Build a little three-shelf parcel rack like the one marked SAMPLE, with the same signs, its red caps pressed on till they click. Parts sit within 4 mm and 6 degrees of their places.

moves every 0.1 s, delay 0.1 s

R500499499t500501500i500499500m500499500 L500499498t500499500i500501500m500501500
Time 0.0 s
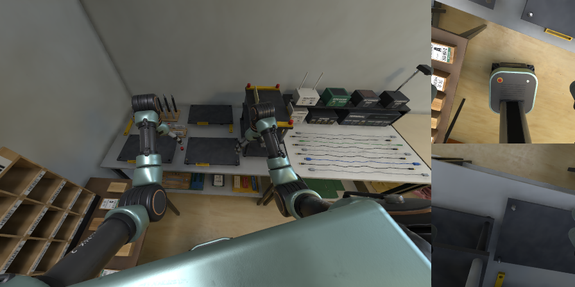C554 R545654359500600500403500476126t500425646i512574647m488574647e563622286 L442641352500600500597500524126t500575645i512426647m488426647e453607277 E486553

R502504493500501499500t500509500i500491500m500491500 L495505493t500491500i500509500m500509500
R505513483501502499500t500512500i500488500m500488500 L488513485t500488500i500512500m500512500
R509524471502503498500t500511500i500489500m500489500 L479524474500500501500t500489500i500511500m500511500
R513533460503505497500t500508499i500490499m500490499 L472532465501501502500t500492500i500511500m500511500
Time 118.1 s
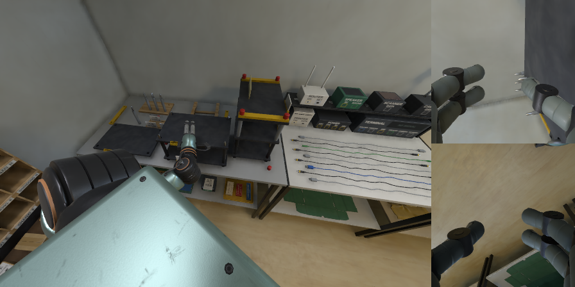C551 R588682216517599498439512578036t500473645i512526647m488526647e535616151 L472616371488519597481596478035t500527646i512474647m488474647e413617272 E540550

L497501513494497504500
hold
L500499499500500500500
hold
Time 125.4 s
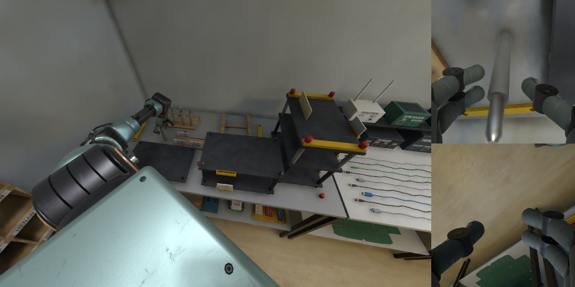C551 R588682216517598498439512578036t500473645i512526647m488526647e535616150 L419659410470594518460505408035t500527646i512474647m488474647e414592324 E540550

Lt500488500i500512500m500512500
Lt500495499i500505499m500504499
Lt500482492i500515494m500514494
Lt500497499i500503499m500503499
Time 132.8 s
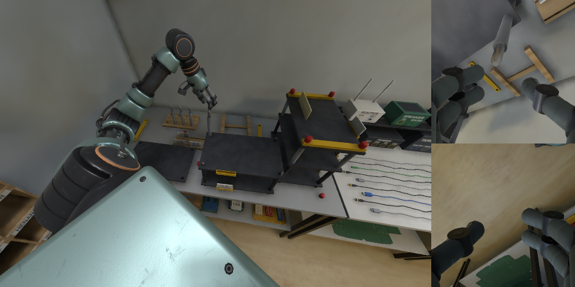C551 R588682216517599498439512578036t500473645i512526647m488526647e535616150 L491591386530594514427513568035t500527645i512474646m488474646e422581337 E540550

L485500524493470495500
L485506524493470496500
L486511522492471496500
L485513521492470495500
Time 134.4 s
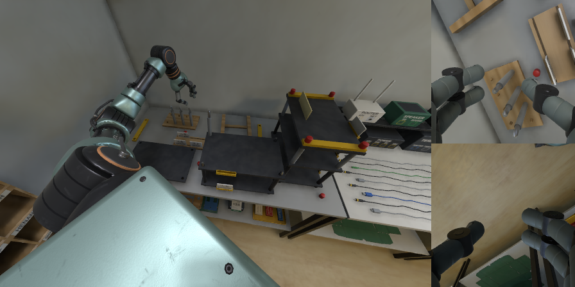C551 R588682216517598498439512578036t500473645i512526647m488526647e535616150 L466612418526594523448533421035t500527645i512474646m488474646e421582335 E540550

hold
hold
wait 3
L501498498
hold
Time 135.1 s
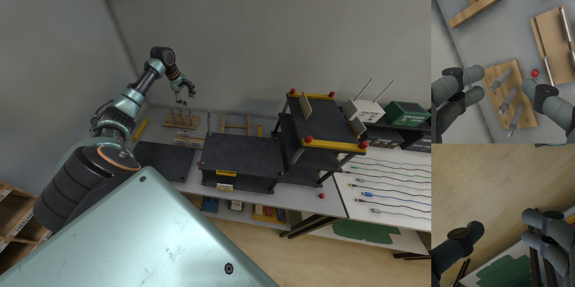C551 R588682216517598498439512578036t500473645i512526647m488526647e535616150 L466612418526594523449533421035t500527645i512474646m488474646e421582335 E540550

hold
hold
L500498499 B500504500
B502517500
B503531501
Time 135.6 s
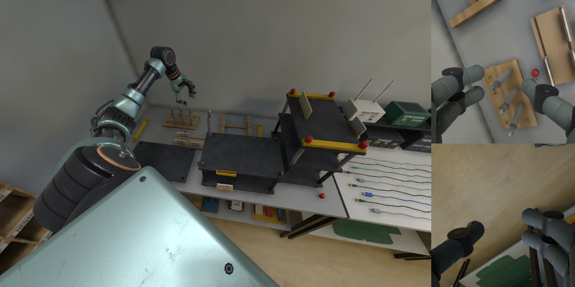C550 R587683216517599498439512578036t500473645i512526647m488526647e534616152 L465611419525594523449533421035t500527645i512474646m488474646e420582337 E540550

B504539501
B503535501
B502521500
hold
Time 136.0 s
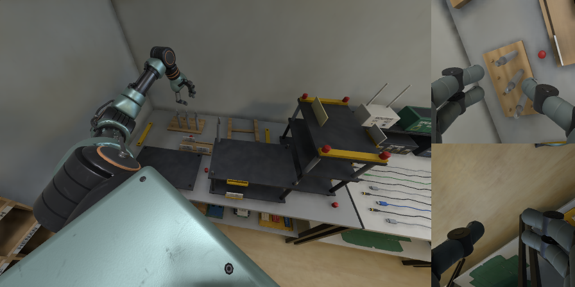C551 R589681214518598497439513578036t500473645i512526647m488526647e538616147 L467613417526594522449533420035t500527645i512474646m488474646e424582333 E540550

hold
hold
hold
hold
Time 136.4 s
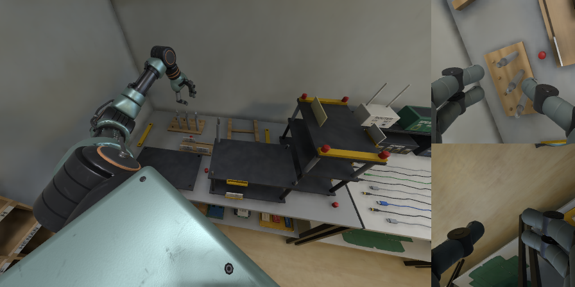C550 R587683216517599498439512578036t500473645i512526647m488526647e534616152 L465611419525594523449533421035t500527645i512474646m488474646e419582337 E540550

hold
hold
hold
hold
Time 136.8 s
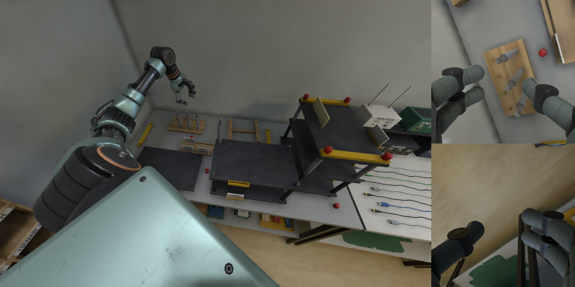C551 R588682215517598498439513578036t500473645i512526647m488526647e536616150 L466612418526594523449533421035t500527645i512474646m488474646e421582335 E540550

hold
L495504502499492498500
L489510507497483496500
L486512509496477495500
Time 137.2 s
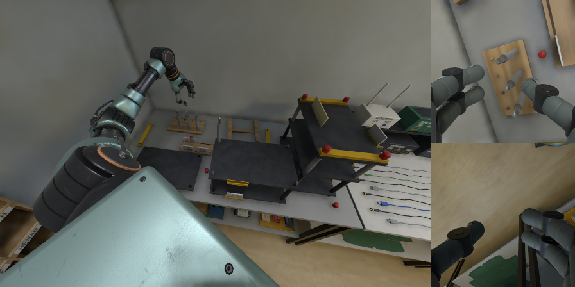C551 R588682216517598498439512578036t500473645i512526647m488526647e535616150 L464614420526594524459533415035t500527645i512474646m488474646e420582335 E540550

L485513509496475494500
L485513508496474494500
L485514508496473494500
L485514509495473494500
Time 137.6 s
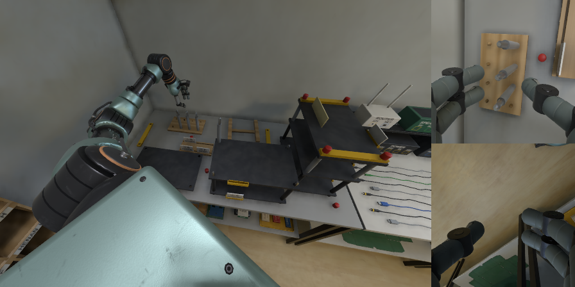C551 R588682216517598498439512578036t500473645i512526647m488526647e535616150 L458620424524593527496529404035t500527645i512474646m488474646e419582334 E540550

L485514510495473494500
L485513510496473494500
L485514509496473494500
L485514509496473494500
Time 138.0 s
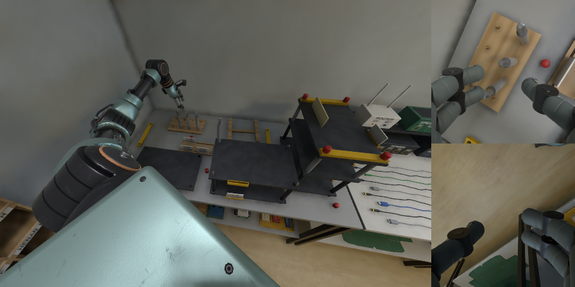C551 R588682216517598498439512578036t500473645i512526647m488526647e535616150 L451627428521593530536520409035t500527645i512474646m488474646e421584334 E540550

L485514509496473494500
L485514510496473495500
L486513509495474495500
L488511508496477495500
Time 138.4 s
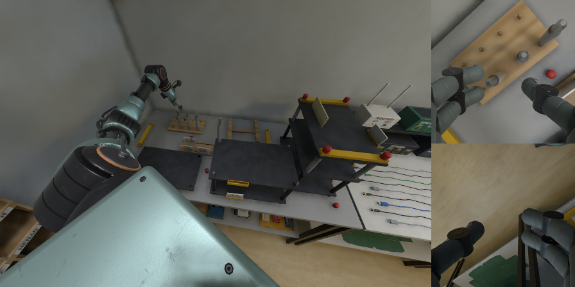C551 R588682216517598498439512578036t500473645i512526647m488526647e535616150 L445633433517594530570510429035t500527645i512474646m488474646e425585336 E540550

L491508506497483496500
L495504502499490498500
hold
hold
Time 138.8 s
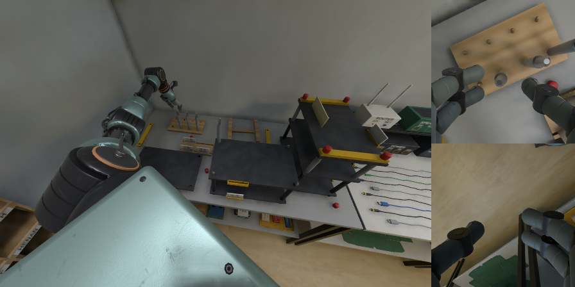C551 R588682216517598498439512578036t500473645i512526647m488526647e535616150 L442636435516594531581505441035t500527645i512474646m488474646e427585337 E540550

hold
L499508499
L499517500
L499523500
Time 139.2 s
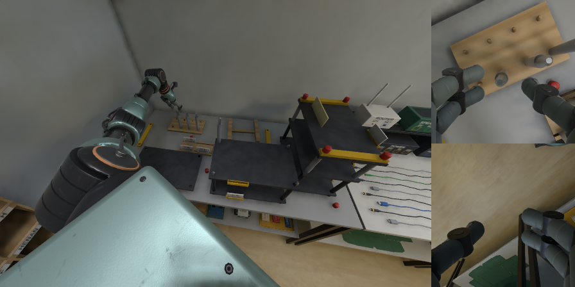C551 R588682216517598498439512578036t500473645i512526647m488526647e535616150 L442640435516594531581506441035t500527645i512474646m488474646e429586338 E540550

L500524499500501501500
L500525498
L500524499
L500521499
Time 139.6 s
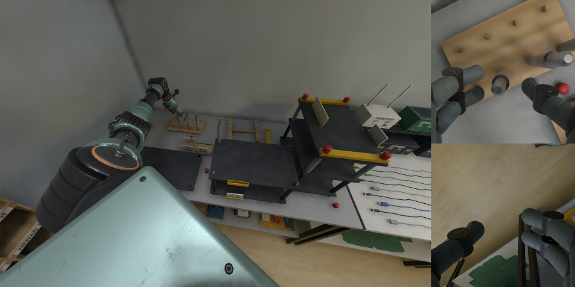C551 R588682216517598498439512578036t500473645i512526647m488526647e535616150 L442650435516594530580506441035t500527645i512474646m488474646e433588338 E540550

L501516498
L500508498
hold
hold
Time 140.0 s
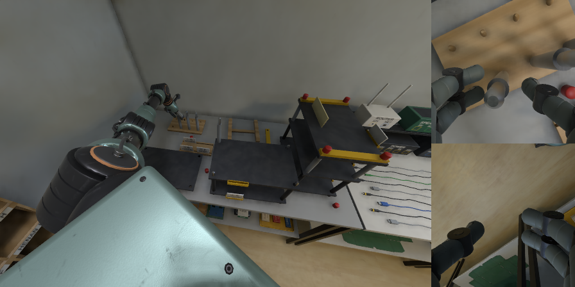C551 R588682216517598498439512578036t500473645i512526647m488526647e535616150 L442655435516594531580506441035t500527645i512474646m488474646e435589338 E540550

Lt500496500i500504500m500504500
Lt500489500i500511500m500512500
Lt500489500i500511500
Lt500496499i500503499m500503499
Lt500484493i500513495m500513495
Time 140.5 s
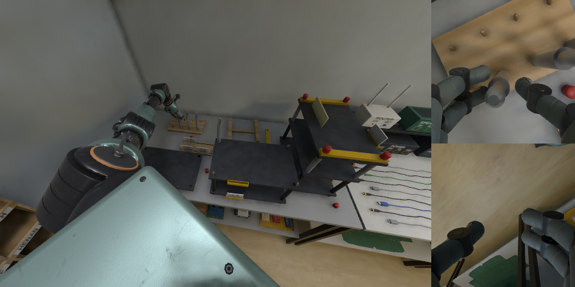C551 R588682216517598498439512578036t500473645i512526647m488526647e535616150 L442655435515594530580506441017t500517645i512483646m488484647e435589338 E540550

Lt500498500i500502500m500502500
Lt500485494i500512496m500513496
Lt500473484i500522490m500523489
L500499499t500466478i500528486m500528485
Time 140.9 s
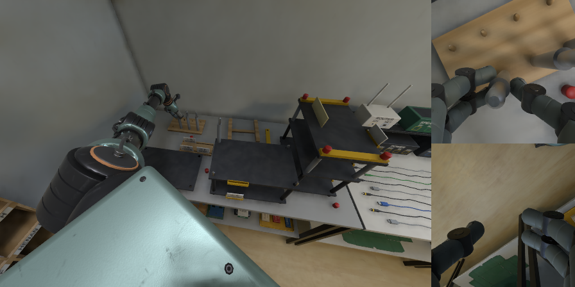C551 R588682216517598498439512578036t500473645i512526647m488526647e535616150 L442655435515594531580506441009t500513644i512487645m488487646e435589338 E540550

Lt500470481i500524488m500525487
Lt500472483i500522489m500525488
Lt500474485i500521490m500524489
Lt500475485m500523489
Lt500475486i500520491m500522490
Lt500476487i500519491
Lm500521490
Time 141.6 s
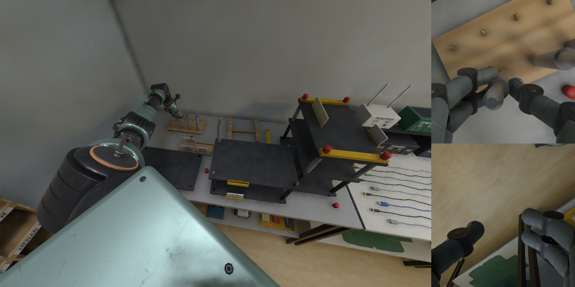C551 R588682216517598498439512578036t500473645i512526647m488526647e535616150 L442655435515594530580506441007t500512643i512488645m488487645e435589339 E540550

Lt500477487
Lm500521491
Lt500477488i500518492
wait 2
L500486499
L500472498t500479488m500520491
L499461490499505501500t500479489i500517492m500519491
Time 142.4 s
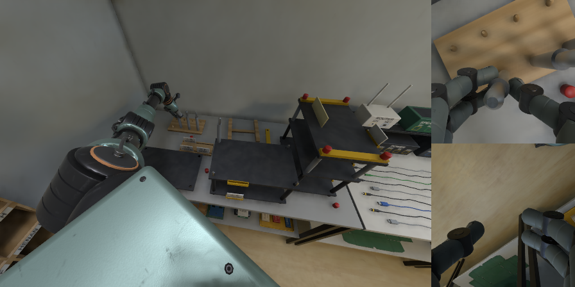C551 R588682215517598498439512578036t500473645i512526647m488526647e535616150 L442650435515594531580506441007t500512643i512487645m488487646e432588338 E540550

L500460478496511502500t500480490m500519492
L507463464494519503500i500516493m500518492
L517470454492525504500
L526475449492528504500
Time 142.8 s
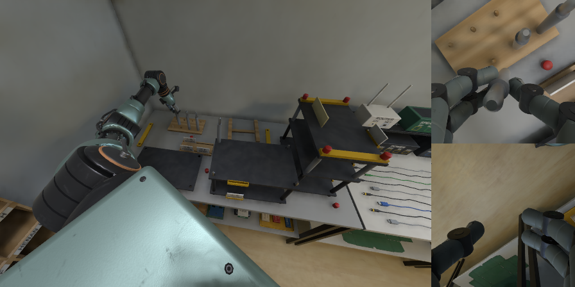C551 R588682216517598498439512578036t500473645i512526647m488526647e535616150 L445636422517597520563505422008t500512644i512487645m488487646e420585333 E540550

L533476449493528503500t500481490i500515493
L536477449494528502500m500517492
L536478449494527501500t500482491
L535479448495527500500
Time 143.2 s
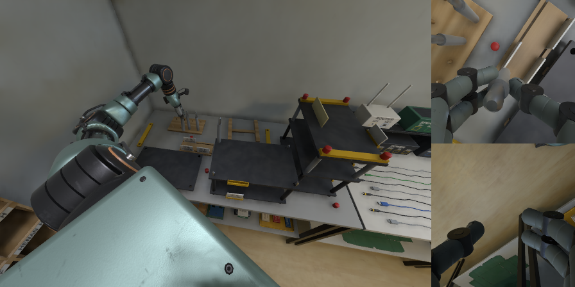C551 R588682216517598498439512578036t500473645i512526647m488526647e535616150 L459627401517598504528499404008t500512644i512487645m488487646e411580330 E540550

L535478446496527500500
L533478445496526500500
L531478445496526499500
L529479444497526498500
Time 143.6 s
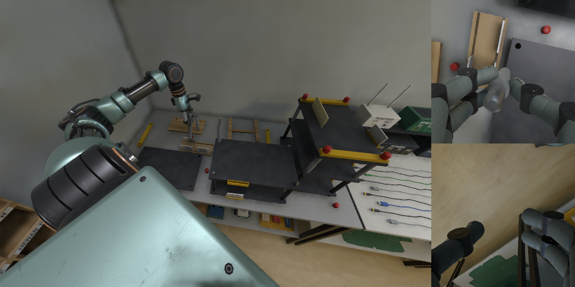C551 R588682216517598498439512578036t500473645i512526647m488526647e535616150 L473619379516598493491494401008t500512644i512487645m488487646e408575329 E540550

L529478442498526498500
L527479442499525497500
L526480442499524495500
L525481441499524494500
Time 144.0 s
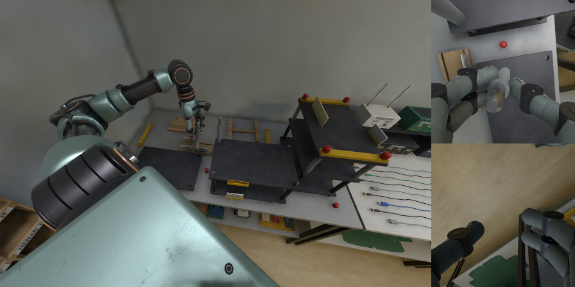C551 R588682216517598498439512578036t500473645i512526647m488526647e535616150 L484611355516598486456494410008t500512644i512488645m488487646e406570329 E540550

L525482441499524492500
L524486442500523490500
L522490445500522489500
L517494455499517491500
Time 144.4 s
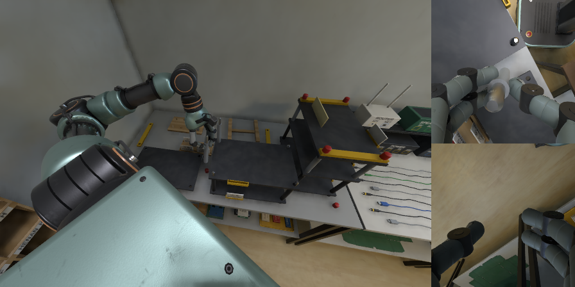C551 R588682216517598498439512578036t500473645i512526647m488526647e535616150 L494605332522596480429501430008t500512644i512487645m488487646e406571329 E540550

L513496469499511493500
L507498485500506496500
hold
L500499499499500500500
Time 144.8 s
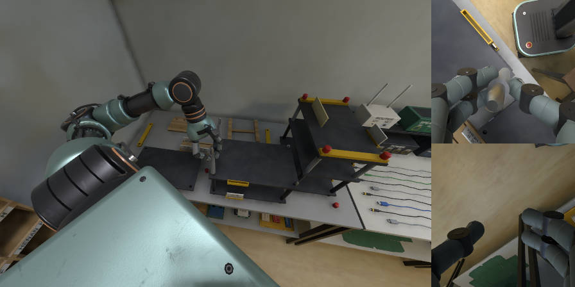C551 R588682216517599498439512578036t500473645i512526647m488526647e535616150 L497605324525594477422506438008t500512644i512487645m488487646e409577329 E540550

hold
hold
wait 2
L500500499
hold
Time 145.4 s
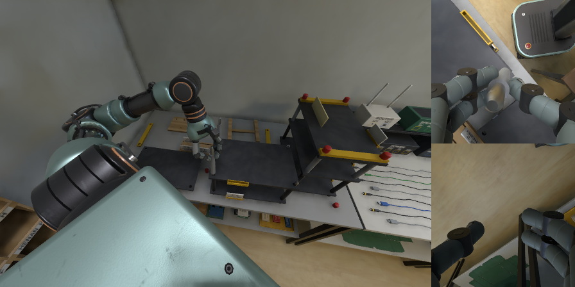C551 R588682216517598498439512578036t500473645i512526647m488526647e535616150 L497605324525594477422505438008t500512644i512487645m488487646e409578329 E540550

hold
hold
L501501499504500501500
L503503499506500502500
L503505499505500501500
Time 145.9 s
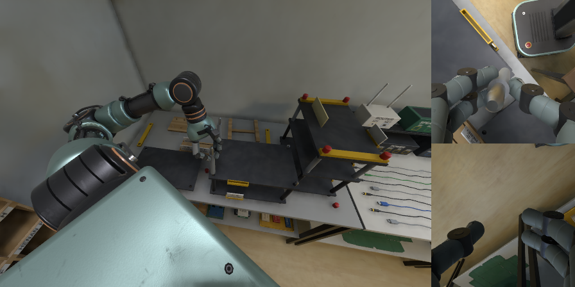C551 R588682216517598498439512578036t500473645i512526647m488526647e535616150 L498605324524595480422507438008t500512644i512488645m488487646e414586328 E540550

L501507499
L499509499
L499510499
L500511499
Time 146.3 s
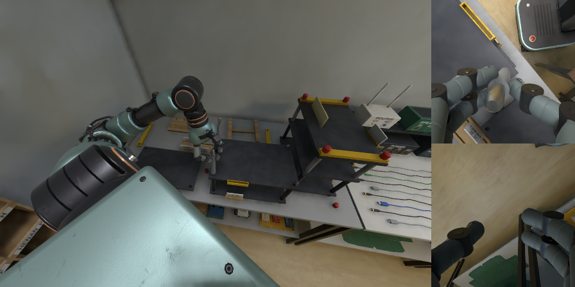C551 R588682216517599498439512578036t500473645i512526647m488526647e535616150 L498609324524596482422508438008t500512644i512487645m488487646e414589327 E540550

L500511499
L500507499
hold
hold
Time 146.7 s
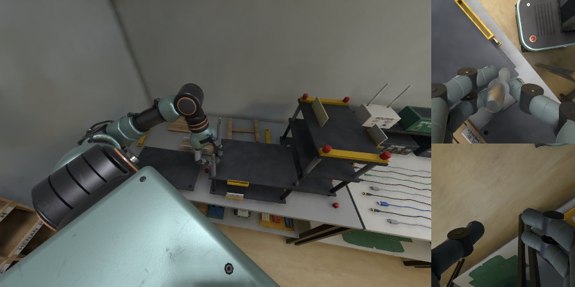C551 R588682216517599498439512578036t500473645i512526647m488526647e535616150 L498613324524596482422508438008t500512644i512488645m488487645e413590325 E540550

hold
Lt500490496i500508497m500509496
Lt500501500i500501500m500501500
Lt500502500i500499500m500499500
Lt500502500i500497500m500498500
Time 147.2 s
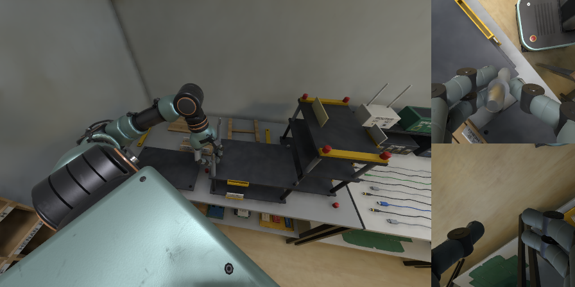C551 R588682216517598498439512578036t500473645i512526647m488526647e535616151 L498613324524596482422508438012t500515644i512486646m488486646e413590325 E540550

Lt500503500i500496500m500496500
Lt500508500i500491500m500491500
Lt500511501i500490501m500490501
hold
hold
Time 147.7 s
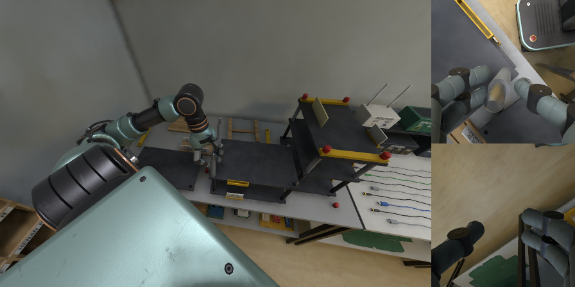C551 R588682216517598498439512578036t500473645i512526647m488526647e535616150 L498613324524596482422508438029t500523645i512477646m488477646e413590325 E540550

hold
hold
hold
L500492499
L500480499
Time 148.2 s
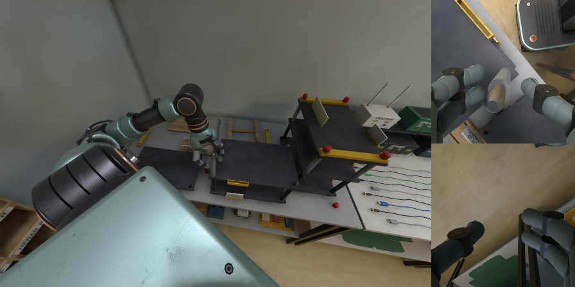C551 R588682216517598498439512578036t500473645i512526647m488526647e535616150 L498612324524596482422508438034t500526645i512475646m488475647e413589326 E540550

L500467499499500499500
L500458500498500498500
L496461511498495500500
L490472529499487504500
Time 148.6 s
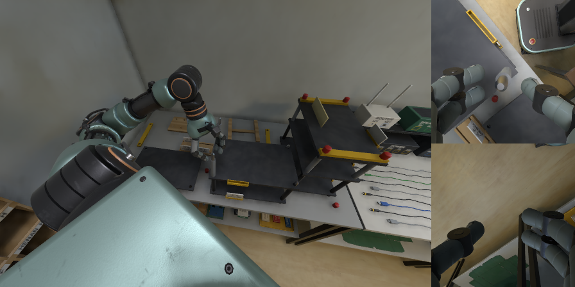C551 R588682216517598498439512578036t500473645i512526647m488526647e535616150 L497597326525595481423508436034t500526645i512475647m488475647e414580332 E540550

L484488545499480507500
L482501556499476508500
L481511560500474507500
L482516559500474506500
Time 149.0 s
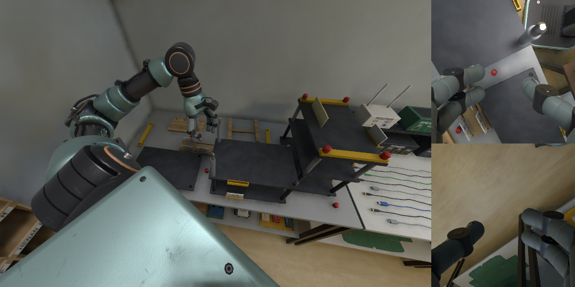C551 R588682216517598498439512578036t500473645i512526647m488526647e535616150 L490596347521597487448500415034t500526645i512475647m488475647e411573332 E540550

L482518559501473504500
L482521559501472502500
L482522557502473501500
L482523556502473500500
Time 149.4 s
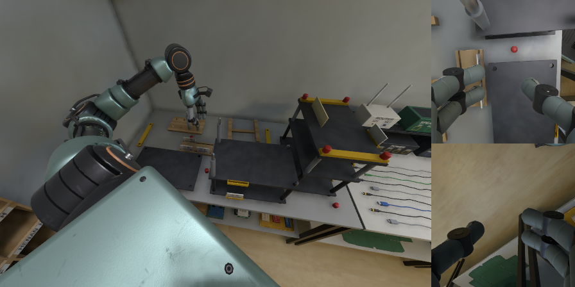C551 R588682216517598498439512578036t500473645i512526647m488526647e535616150 L482605372520598495484498401035t500526645i512475647m488474647e411576331 E540550

L481525556503473499500
L481526555504473499500
L479526555504472498500
L478526554504472498500
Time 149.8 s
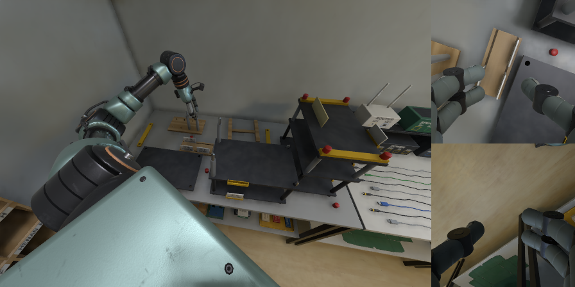C551 R588682216517598498439512578036t500473645i512526647m488526647e535616150 L474615396522597506523501403035t500526645i512475647m488474647e416582332 E540550

L477526554505471498500
L477526552505471498500
L476527551506471497500
L477529548506472497500
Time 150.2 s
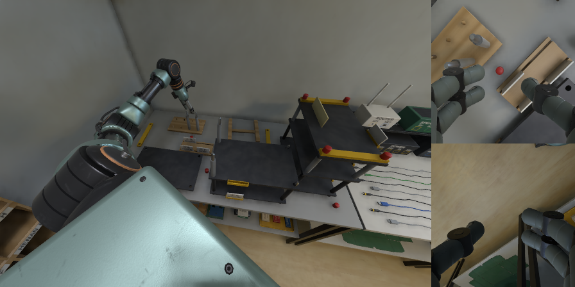C551 R588682216517598498439512578036t500473645i512526647m488526647e535616150 L463627419521596520561504421035t500526645i512475647m488474647e424588334 E540550

L480526540505476498500
L487519528504482499500
L493511516504489500500
L498505506
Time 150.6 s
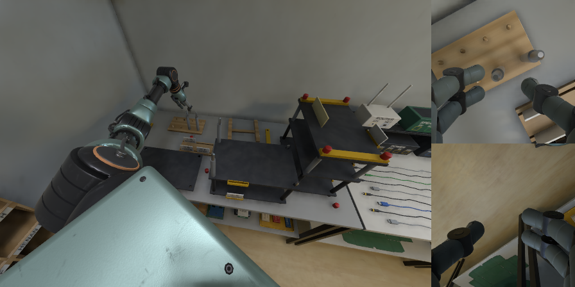C551 R588682215517598498439512578036t500473645i512526647m488526647e535616150 L457636432516594530580505440035t500526645i512475647m488474647e432589337 E540550

L500500500501499500500
hold
hold
L501508498
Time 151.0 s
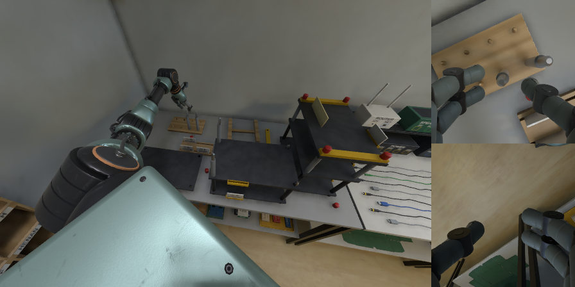C551 R588682216517598498439512578036t500473645i512526647m488526647e535616150 L457636433516594531581506441035t500526645i512475647m488474647e432589337 E540550

L501517498
L500523498
L500524499501500500500
L500525499
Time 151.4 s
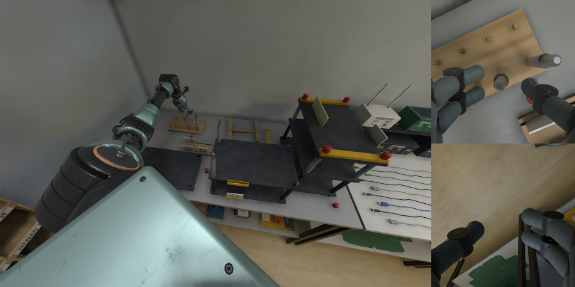C551 R588682216517598498439512578036t500473645i512526647m488526647e535616150 L457645433516594531581506441035t500526645i512475647m488474647e434592336 E540550

L501524498
L501521498
L500516499
L500508499
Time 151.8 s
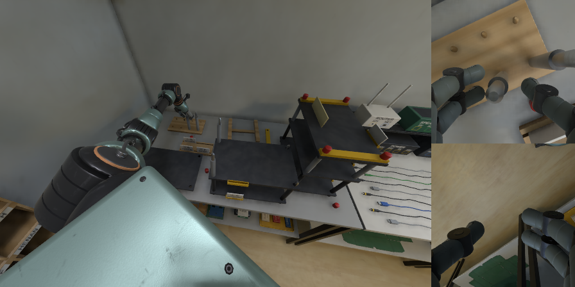C551 R588682216517598498439512578036t500473645i512526647m488526647e535616150 L457655433516594531581506441035t500526645i512475647m488474647e437594336 E540550

hold
hold
Lt500497500i500504500m500504500
Lt500489500i500512500m500512500
Li500512500m500512500
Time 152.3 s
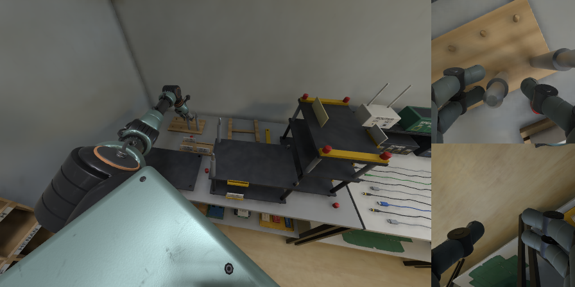C551 R588682216517598498439512578036t500473645i512526647m488526647e535616150 L457655433516594531581506441028t500523645i512478647m488478647e437595336 E540550

Lt500497499i500503499m500504499
Lt500484494i500513495m500513495
Lt500498499i500502499m500503499
Lt500485494i500513496m500513496
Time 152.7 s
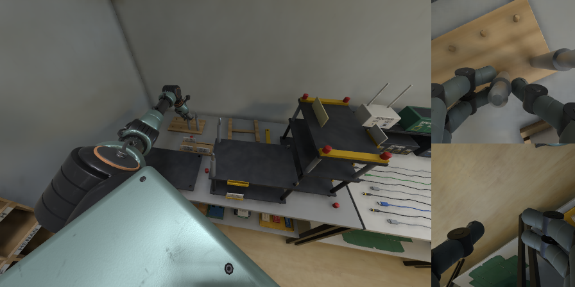C551 R588682216517598498439512578036t500473645i512526647m488526647e535616150 L457655433516594531581506441011t500514644i512486645m488486645e437595336 E540550

Lt500473485i500522490m500523490
Lt500466478i500528485m500528485
Lt500469481i500524488m500526487
Lt500472483i500522489m500524488
